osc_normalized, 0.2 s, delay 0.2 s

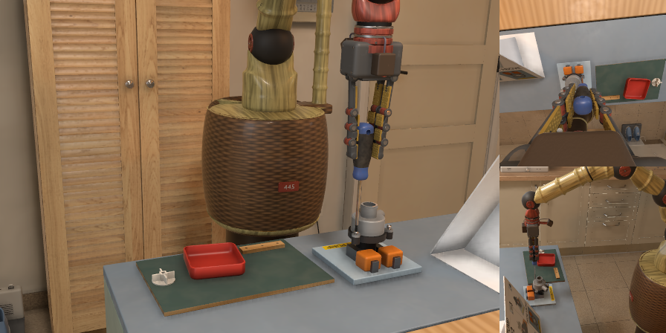R 701 -76 239, -3 0 -100, 3 -100 -1, 30. Base. Camera 1520 -568 445, -91 32 -26, 32 95 2

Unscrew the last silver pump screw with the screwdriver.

[-0.005, 0.011, 0.000, 0.000, 0.001, 0.695, 0.68, 0.000, 0.000, 0.000]
